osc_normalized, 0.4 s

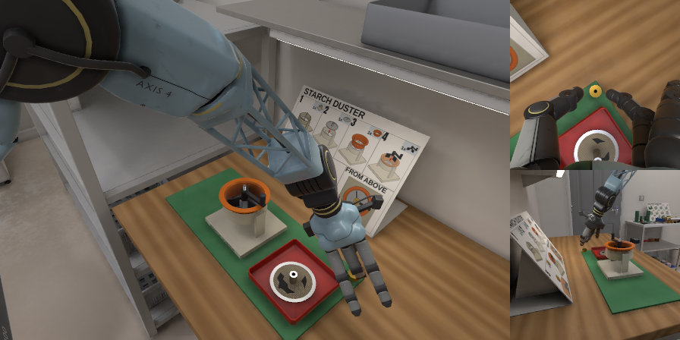R 798 -283 81, 35 -30 -89, -60 -80 3, 39, tips 0 -32 176, 30 122 159, 0 30 178, -30 123 159. Camera 337 -498 686, 49 62 -61, 78 -62 0

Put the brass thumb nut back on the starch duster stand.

[0.010, -0.026, -0.100, -0.003, 0.001, 0.032, 0.49, 0.000, 0.000, 0.000, 0.000, 0.000, 0.000, 0.000, 0.000, 0.000, 0.000, 0.000, 0.000]
